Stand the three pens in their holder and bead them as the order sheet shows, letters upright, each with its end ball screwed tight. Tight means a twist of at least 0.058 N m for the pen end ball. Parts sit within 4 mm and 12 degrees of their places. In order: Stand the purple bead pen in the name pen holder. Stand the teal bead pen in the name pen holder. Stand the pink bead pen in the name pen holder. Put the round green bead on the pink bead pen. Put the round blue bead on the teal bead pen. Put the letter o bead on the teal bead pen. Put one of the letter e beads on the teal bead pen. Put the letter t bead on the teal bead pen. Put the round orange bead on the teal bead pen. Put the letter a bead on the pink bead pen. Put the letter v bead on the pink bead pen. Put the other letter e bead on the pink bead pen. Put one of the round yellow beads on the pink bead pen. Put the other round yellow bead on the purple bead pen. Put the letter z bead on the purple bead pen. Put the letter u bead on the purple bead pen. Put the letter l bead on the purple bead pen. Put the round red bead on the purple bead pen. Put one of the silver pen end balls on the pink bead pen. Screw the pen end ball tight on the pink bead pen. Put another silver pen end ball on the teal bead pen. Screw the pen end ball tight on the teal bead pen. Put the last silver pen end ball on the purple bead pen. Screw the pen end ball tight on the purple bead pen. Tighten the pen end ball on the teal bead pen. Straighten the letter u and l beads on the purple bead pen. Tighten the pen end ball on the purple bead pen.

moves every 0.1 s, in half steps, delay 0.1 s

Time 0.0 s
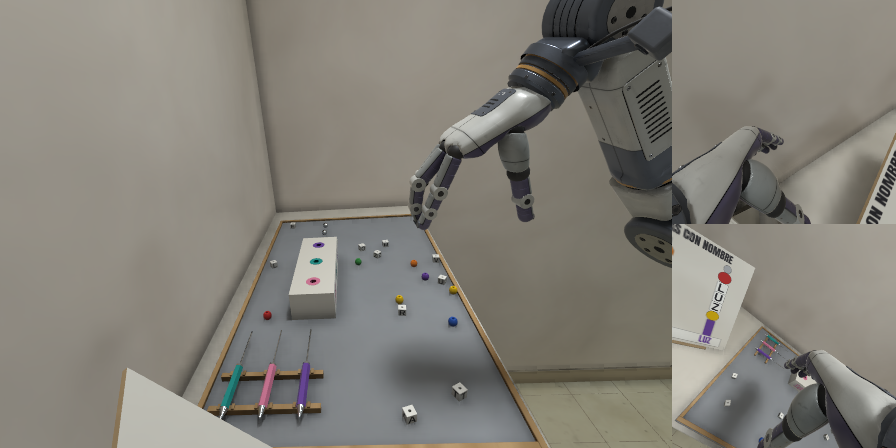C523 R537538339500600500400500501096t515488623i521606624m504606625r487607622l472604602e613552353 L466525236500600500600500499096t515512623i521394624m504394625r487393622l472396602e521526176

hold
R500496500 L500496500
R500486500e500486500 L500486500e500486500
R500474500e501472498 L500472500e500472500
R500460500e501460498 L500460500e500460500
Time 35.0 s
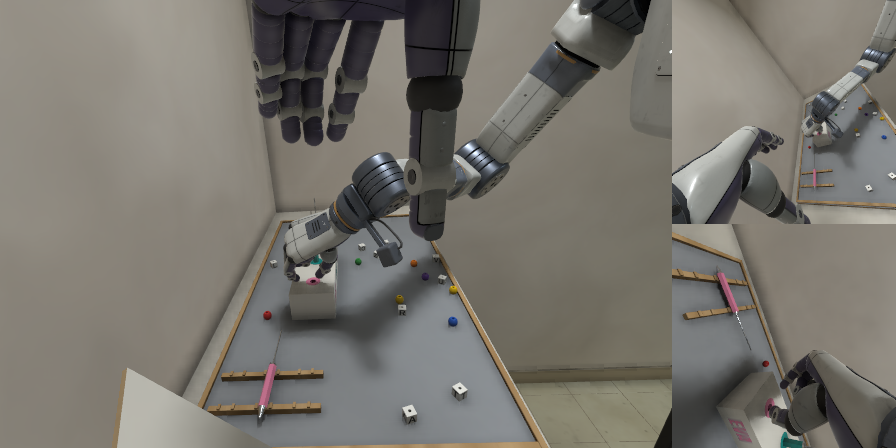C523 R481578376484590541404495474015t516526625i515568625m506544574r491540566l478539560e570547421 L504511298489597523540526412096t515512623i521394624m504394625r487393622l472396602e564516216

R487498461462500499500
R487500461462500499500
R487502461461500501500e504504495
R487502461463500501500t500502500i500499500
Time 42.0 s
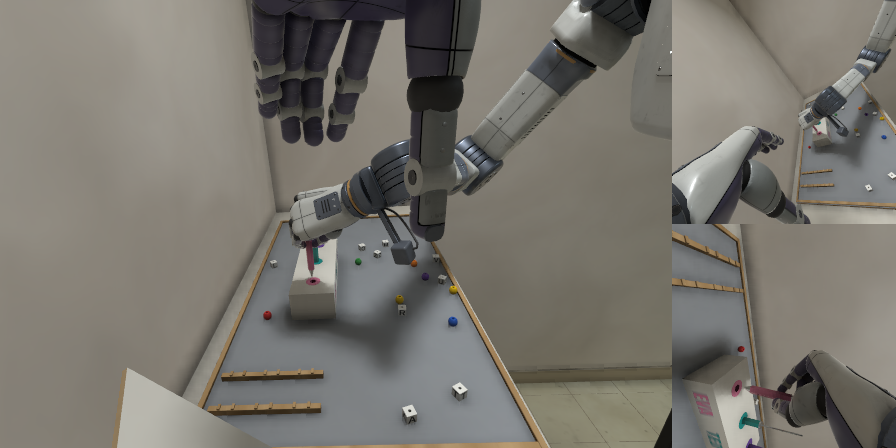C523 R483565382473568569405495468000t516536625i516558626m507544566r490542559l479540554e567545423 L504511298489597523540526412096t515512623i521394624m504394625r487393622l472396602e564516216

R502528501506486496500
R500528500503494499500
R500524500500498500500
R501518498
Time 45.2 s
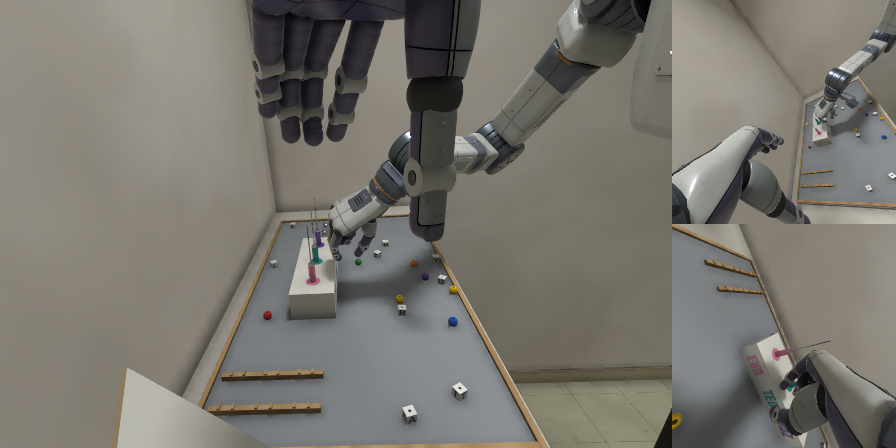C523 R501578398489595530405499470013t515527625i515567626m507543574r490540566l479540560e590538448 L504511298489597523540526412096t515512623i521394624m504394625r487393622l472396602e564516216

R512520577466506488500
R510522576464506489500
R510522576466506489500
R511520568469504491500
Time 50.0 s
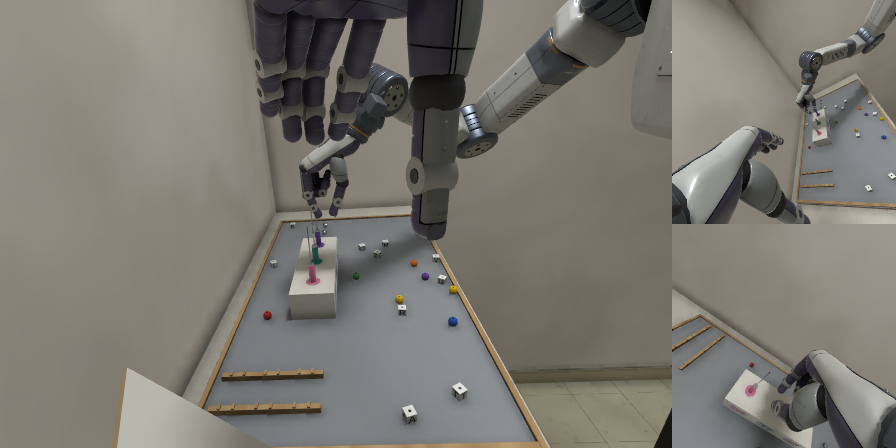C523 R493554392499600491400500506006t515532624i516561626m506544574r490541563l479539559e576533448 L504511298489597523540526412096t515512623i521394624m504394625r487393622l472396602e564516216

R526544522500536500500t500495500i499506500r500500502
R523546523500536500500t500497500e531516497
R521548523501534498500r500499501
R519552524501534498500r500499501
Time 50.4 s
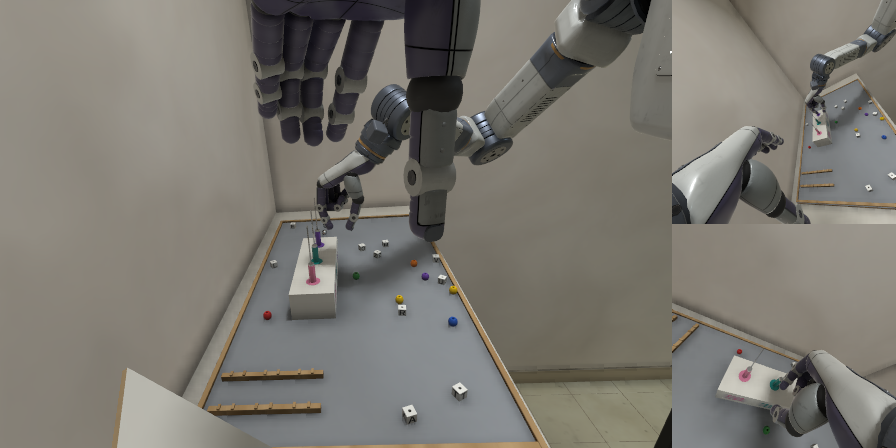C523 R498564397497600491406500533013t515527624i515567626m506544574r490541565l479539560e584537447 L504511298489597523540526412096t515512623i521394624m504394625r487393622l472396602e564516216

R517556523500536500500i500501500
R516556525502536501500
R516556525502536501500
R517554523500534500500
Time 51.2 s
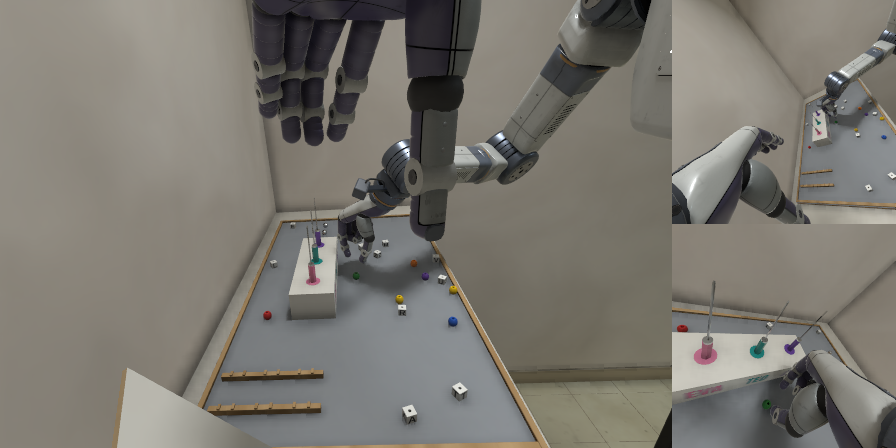C523 R504585406493600494430500572014t515527624i515567626m506544574r490540566l479539560e594546439 L504511298489597523540526412096t515512623i521394624m504394625r487393622l472396602e564516216

hold
hold
hold
R500522496
R501544492e505504493
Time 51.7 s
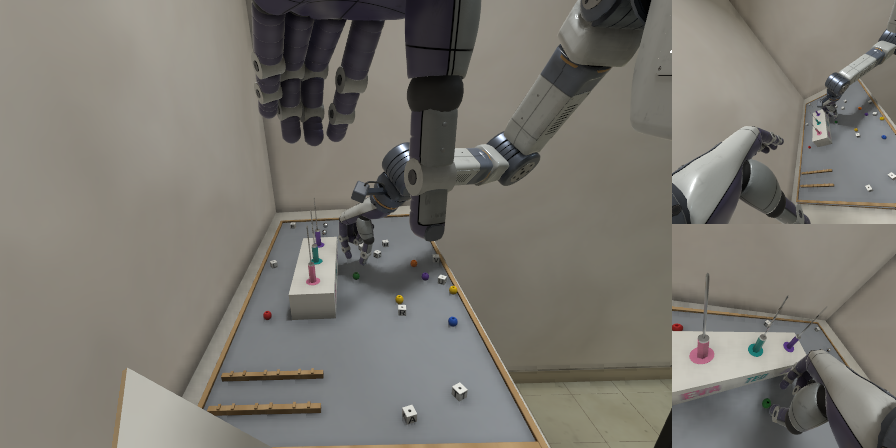C523 R504586406493600494431500572013t515528625i515567626m506544574r490540566l479539559e594547438 L504511298489597523540526412096t515512623i521394624m504394625r487393622l472396602e564516216

R500546494e504504495
R499532497t500506500i500495500
R499520497
R499510497t500506500i500495500
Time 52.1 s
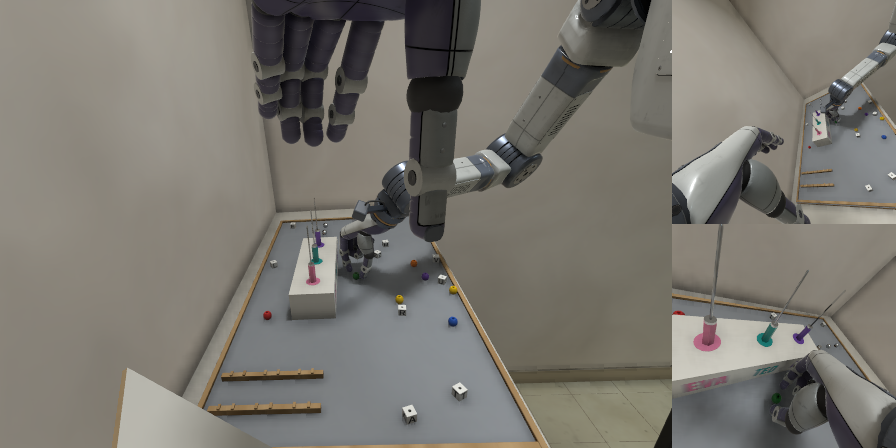C523 R504594405494600494431500572009t515530625i515565626m506544574r490540566l479539560e594548437 L504511298489597523540526412096t515512623i521394624m504394625r487393622l472396602e564516216

Rt499506500i500495500
Rt500506500i501495500
Rt500504500i501493500
Rt500504498i501494498
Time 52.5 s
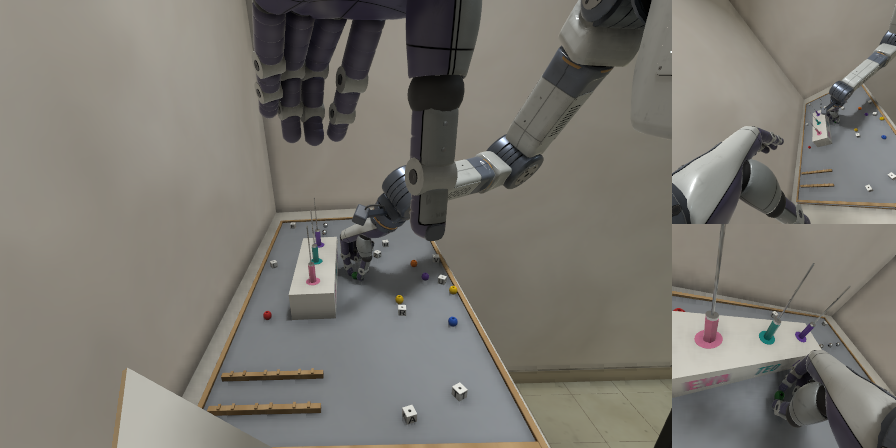C523 R504595405493600494431500572002t515536625i515563627m506544574r490540566l479539560e594548437 L504511298489597523540526412096t515512623i521394624m504394625r487393622l472396602e564516216

R500498500t501509496i502490496m500500497r500500497l500501498
R500474500500496500500t501511496i502489496l501500497
R496442499500492500500i501489496m500500497r500500497l501500497
R488418491500486500500i501489497m500500497r500500497l501501497
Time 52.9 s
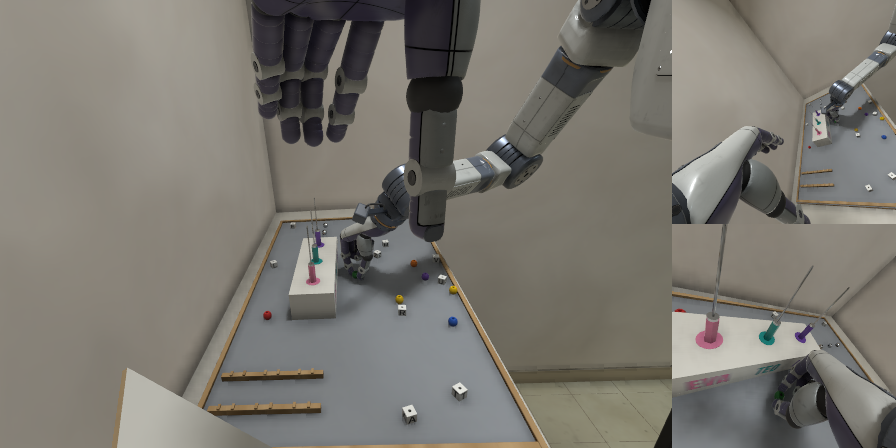C523 R504591405493600494429500571001t515536624i516561626m506544571r490540563l479539557e594547438 L504511298489597523540526412096t515512623i521394624m504394625r487393622l472396602e564516216

R480404484500478500500m500500497r500500497l501500498
R475398480500474500500m500500497r500500497l500500498e454474519
R474400478501474498500m500500497r500500497l500500498e447472517
R469404474501474498500e440474506
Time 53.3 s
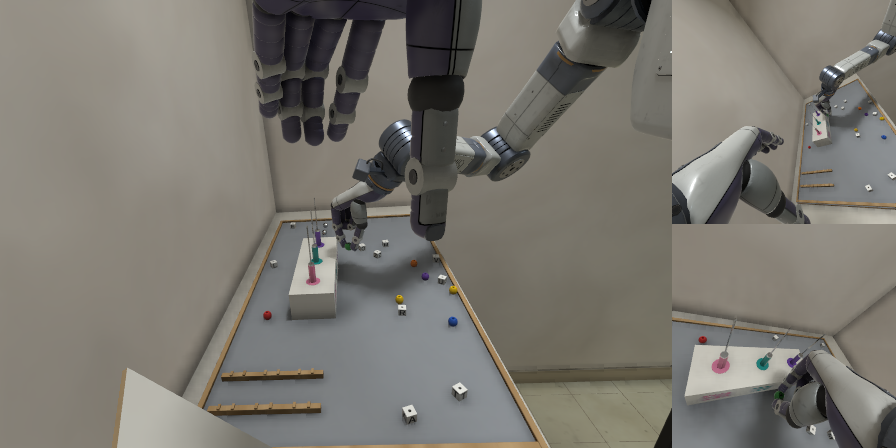C523 R500570401494600493419499559001t515536625i516560626m506544568r490540560l479539554e584542442 L504511298489597523540526412096t515512623i521394624m504394625r487393622l472396602e564516216

R461410467498472499500m500500497r500501498l500501498e436478495
R450424456498470499500
R441444446500470500500m500500497r499501498
R439466446500474500500
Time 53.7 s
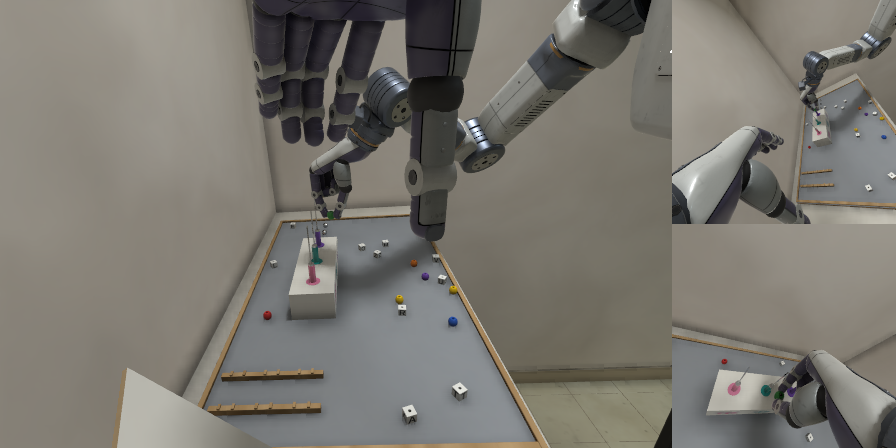C523 R491552393497600492408500540002t515536625i516560626m506544565r490541558l479540552e569537438 L504511298489597523540526412096t515512623i521394624m504394625r487393622l472396602e564516216

R449488453500482500500m500501498r500501499l500501499
R471498474499490502500
R490500492499496502500
Rr499501499
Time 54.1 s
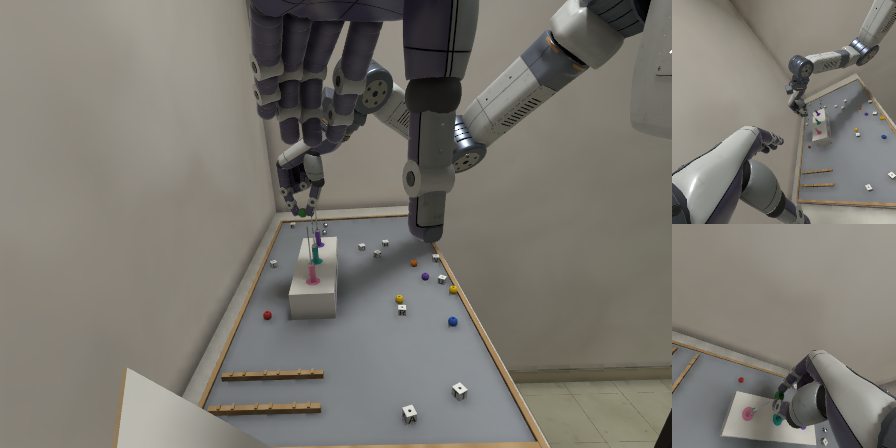C523 R482549385498600492404500529002t515536625i516560626m506545563r490542556l478541551e563536434 L504511298489597523540526412096t515512623i521394624m504394625r487393622l472396602e564516216

hold
R500500500
hold
hold
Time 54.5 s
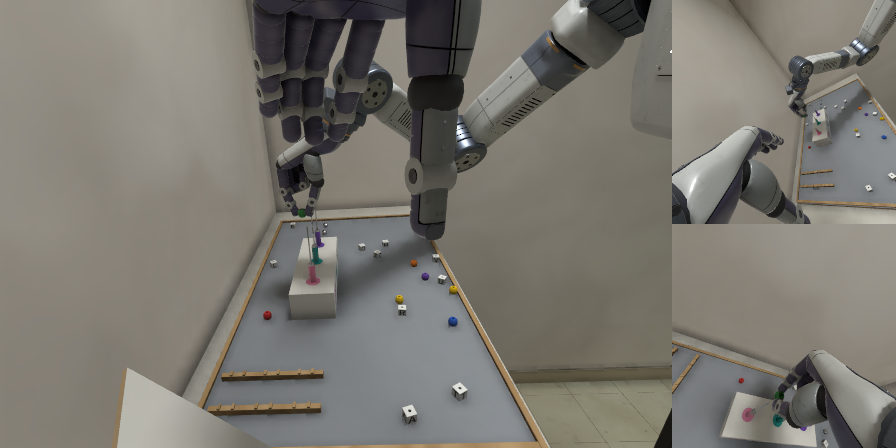C523 R482549385497600492404500529002t515536625i516560626m506545563r490542556l478541551e563536434 L504511298489597523540526412096t515512623i521394624m504394625r487393622l472396602e564516216

hold
hold
hold
R507512494
R513524488
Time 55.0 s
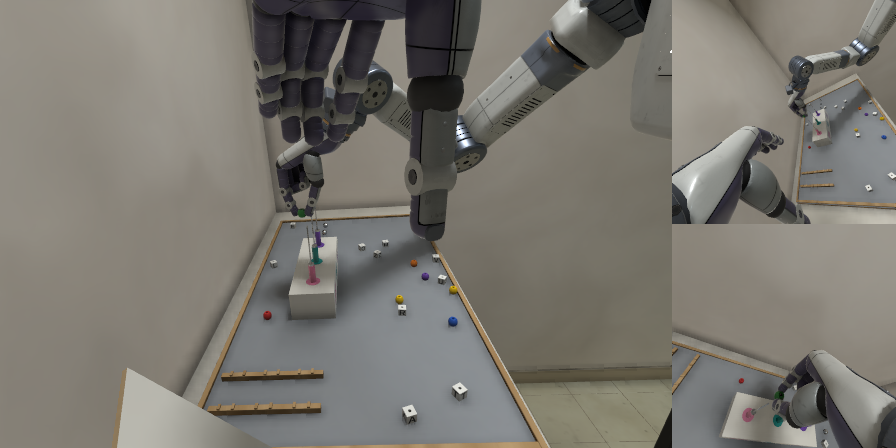C523 R482549385497600492404500529002t515536625i516560626m506545563r490542556l478541551e563537434 L504511298489597523540526412096t515512623i521394624m504394625r487393622l472396602e564516216

R510524489
R504516495
R500510500
hold
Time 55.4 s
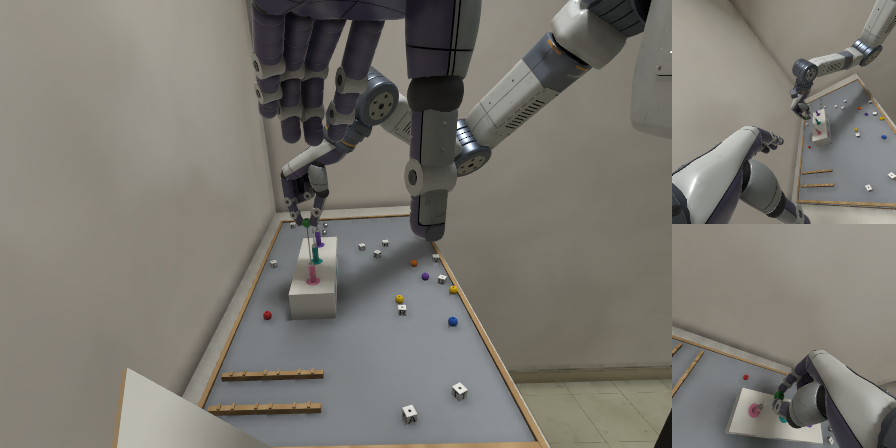C523 R484554383497600492404500529002t515536625i516560626m506545563r490542556l478541551e565538433 L504511298489597523540526412096t515512623i521394624m504394625r487393622l472396602e564516216

hold
hold
R500524500
R500548500
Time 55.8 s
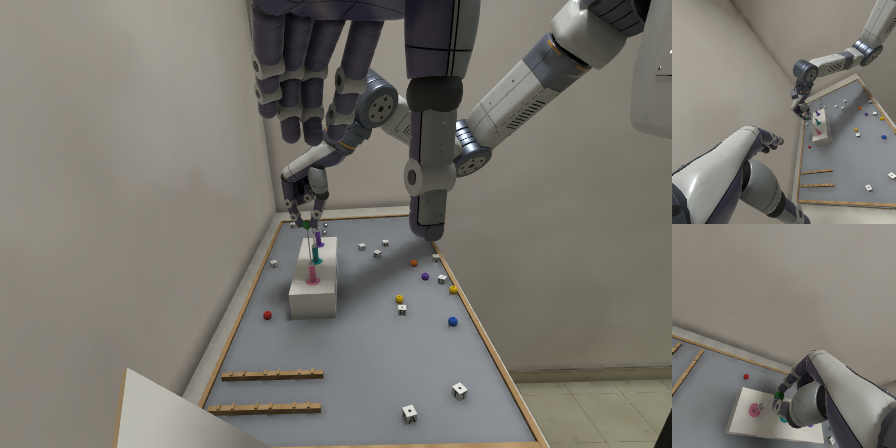C523 R483556384497600492404500529002t515536625i516560626m506545563r490542556l478541551e566539433 L504511298489597523540526412096t515512623i521394624m504394625r487393622l472396602e564516216

R501562498
R500564500
R500554500e516508502
R500538500t502508498i501492498
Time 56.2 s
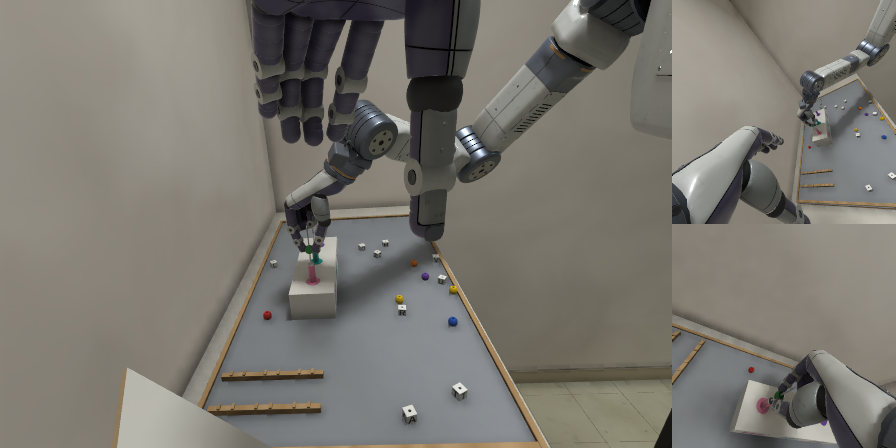C523 R483569383498600492404500529002t515536625i516560626m506545563r490542556l478541551e570542433 L504511298489597523540526412096t515512623i521394624m504394625r487393622l472396602e564516216

R500522500t500503499i500497499
Rt500499500i500501500
R502502501t500497500i500503500
Rt500495500i500505500
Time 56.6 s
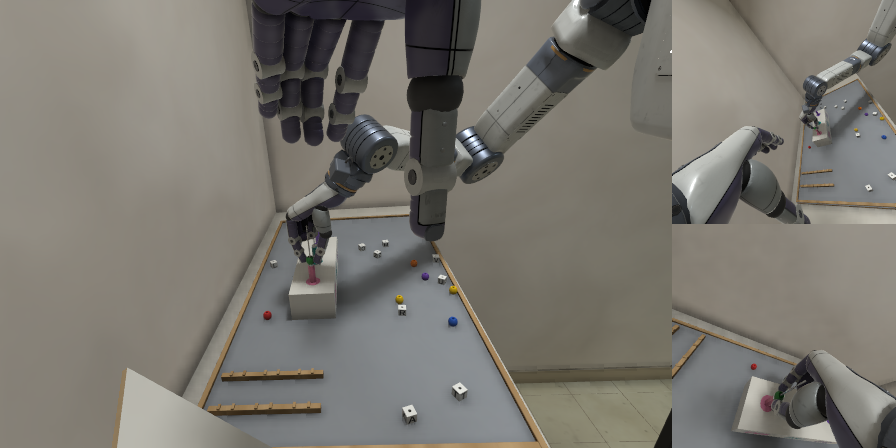C523 R484572383497600492404500529005t516534625i515562626m506545563r490542556l478541551e571542433 L504511298489597523540526412096t515512623i521394624m504394625r487393622l472396602e564516216

Rt499492499i499507499m500498503r500500503l500499502
Rt499494499i499504499m500499503r500499504l501498505
Rt500497500i500501500m500499508r500498507l500499504
Ri500499500m500500505r500500504
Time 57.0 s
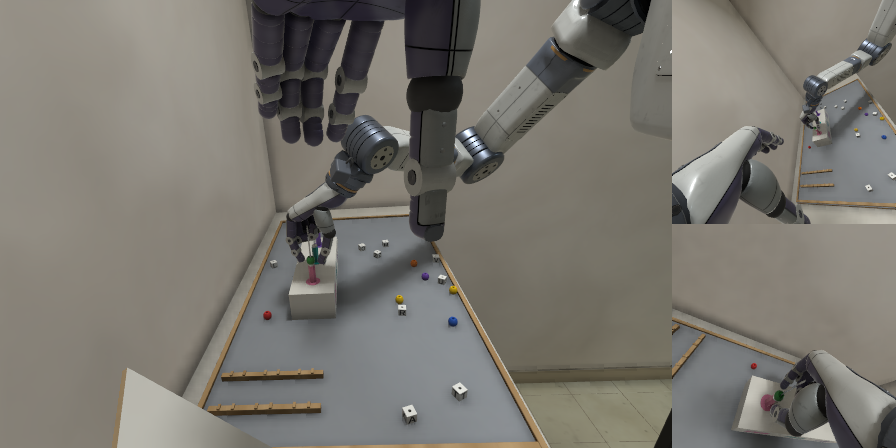C523 R484572383497600492404500529014t515527624i515568625m506544567r490541560l478540555e571542433 L504511298489597523540526412096t515512623i521394624m504394625r487393622l472396602e564516216

R500484500r500500504l500500502
R500456500m500500502
R500428500i500499500m500500502
R500408500m500500502r500500502l501500502
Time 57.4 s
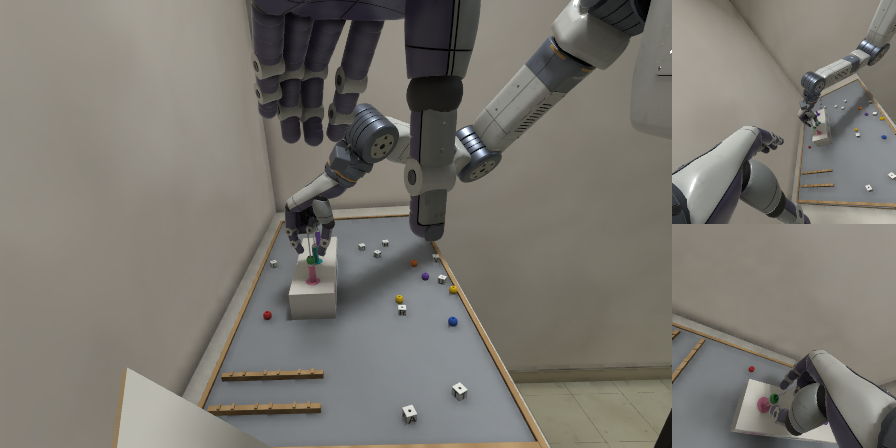C523 R484563383497600492404500529013t515527625i515567625m506543571r490541564l478540557e569540433 L504511298489597523540526412096t515512623i521394624m504394625r487393622l472396602e564516216

R500402500500494500500m500500502
R503400499500486500500m500500502r500499501
R521436495501478498500m500500502r500499501l500499501
R552484485501470498500e522492534
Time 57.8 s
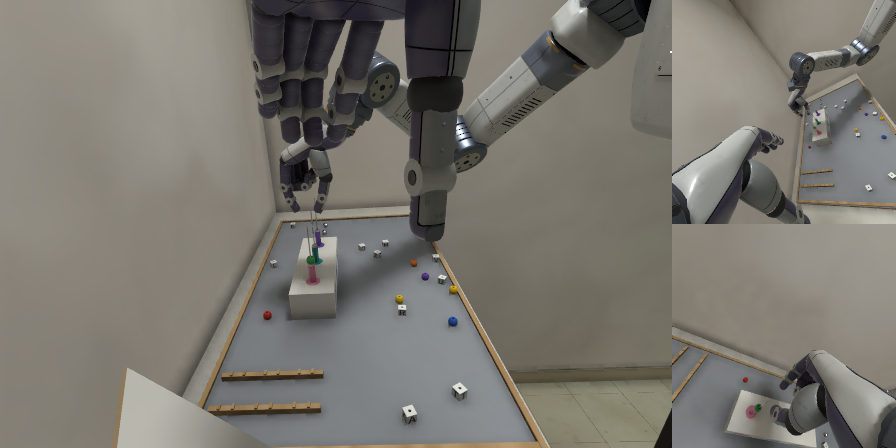C523 R486544383498600492402500519013t515527625i515567626m507543573r490540566l479539559e563535435 L504511298489597523540526412096t515512623i521394624m504394625r487393622l472396602e564516216

R576528479500466500500
R583552477500468500500
R584562475500472500500
R580564474498474499500
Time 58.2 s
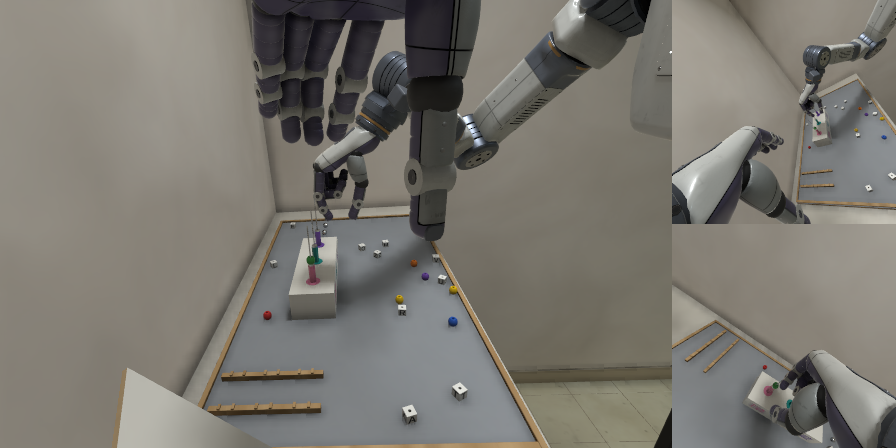C523 R503553378500600492400499496013t515527625i515567626m507543574r490540566l478539559e576537443 L504511298489597523540526412096t515512623i521394624m504394625r487393622l472396602e564516216

R579564476499472497500
R581566477499472497500
R581566477500472500500
R581564477500474500500
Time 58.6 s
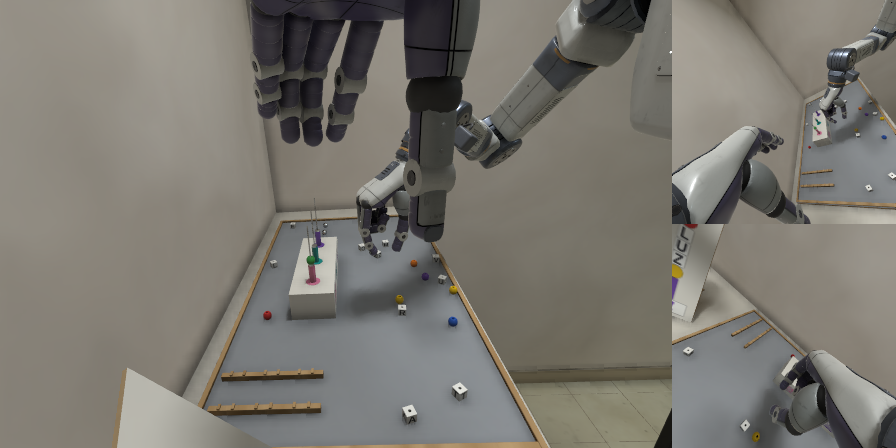C523 R520567373502600492403500476013t515527625i515567626m507543574r490540566l478539559e591538448 L504511298489597523540526412096t515512623i521394624m504394625r487393622l472396602e564516216

R582564475500474500500
R579564476498472499500
R572558478498474499500
R560548482500480500500
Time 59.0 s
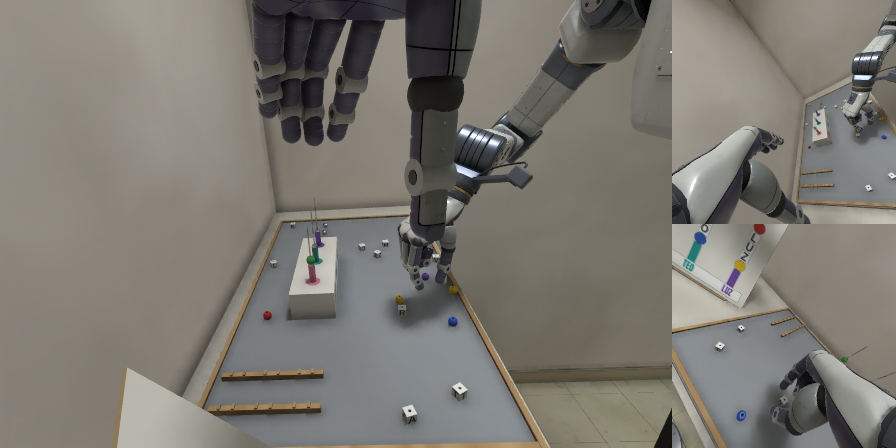C523 R537581367504600492410500457013t515527625i515567626m507543574r490540566l478539559e602536452 L504511298489597523540526412096t515512623i521394624m504394625r487393622l472396602e564516216

R541534487500486500500
R518516496
R504504500
hold
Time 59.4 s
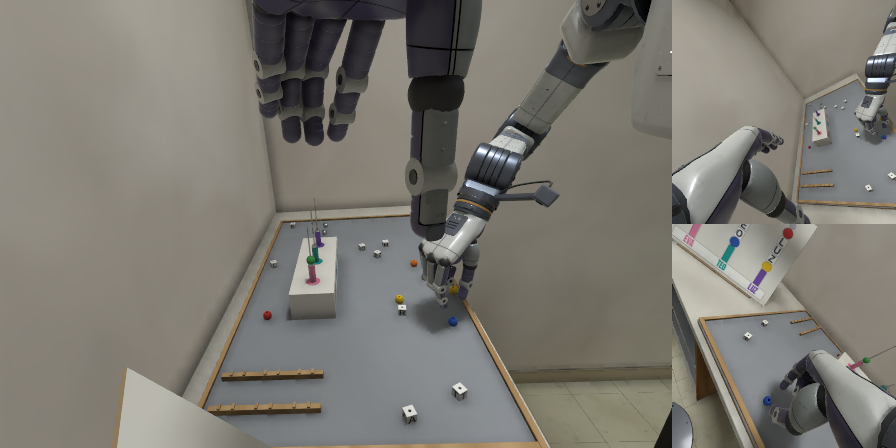C523 R543585366504600492413500451013t515527625i515567626m507543574r490540566l478539559e606536453 L504511298489597523540526412096t515512623i521394624m504394625r487393622l472396602e564516216

hold
hold
R499522497
R500544496
R501546496e503510491
